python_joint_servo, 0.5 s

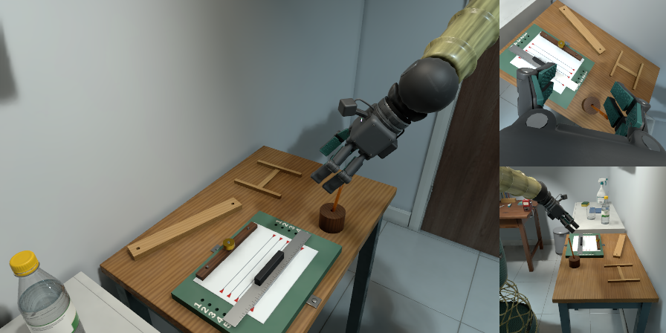R joints 140 27 70 127 -92 -58 -98, 592 85 984, 58 23 -78, 37 -93 0, 92. Torso joints 397. Base. Camera 308 639 1375, 56 -63 -53, -76 -64 -4
arm.servo_j([2.439, 0.465, 1.215, 2.220, -1.601, -1.019, -1.705])
arm.gripper.move(0.092)
torso.move(0.397)
base.move(0.000, 0.000, 0.000)

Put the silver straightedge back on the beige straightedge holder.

arm.servo_j([2.408, 0.185, 1.218, 2.158, -1.610, -1.093, -1.341])
arm.gripper.move(0.105)
